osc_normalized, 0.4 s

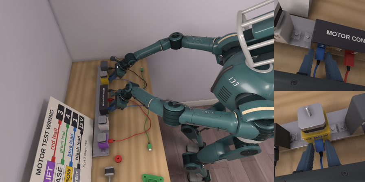R 734 -230 45, 66 13 -74, 20 -98 0, 25. L 682 11 45, 62 13 -78, 21 -98 0, 25. Base. Camera 447 596 936, 9 -63 -77, -99 -11 -2

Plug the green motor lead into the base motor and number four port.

[-0.192, -0.070, 0.292, 0.000, 0.000, -0.121, 0.55, -0.196, 0.032, 0.281, -0.012, 0.011, 0.086, 0.55, 0.000, 0.000, 0.000]
